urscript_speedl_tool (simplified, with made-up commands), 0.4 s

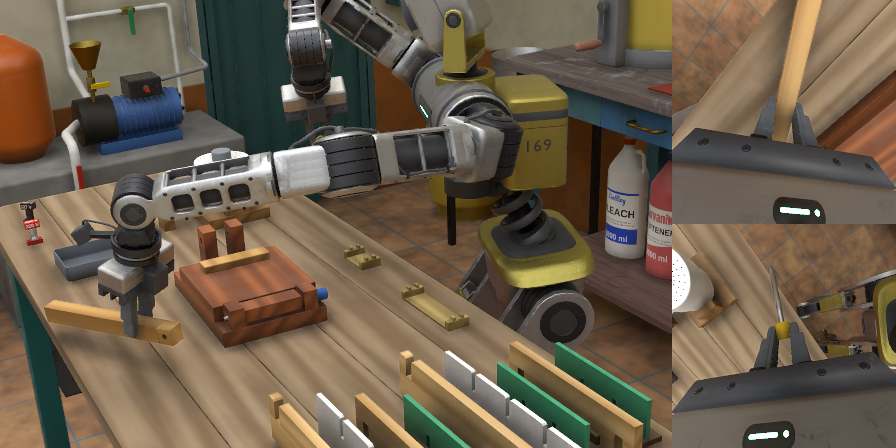R -61 551 1781, 5 92 39, 99 -9 7, 17. L -331 671 1321, -15 97 19, 52 -9 85, 23. Base. Camera 1572, -2 37 93, 100 6 0

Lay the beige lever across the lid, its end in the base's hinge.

right: speedl(in_tool([-0.051, -0.019, 0.003, 0.23, -0.18, -0.61]), a=5)
right: rq_move(254)
left: speedl(in_tool([0.007, 0.061, -0.033, 0.03, -0.13, -0.70]), a=5)
left: rq_move(255)
set_base([0.000, 0.000, 0.000])
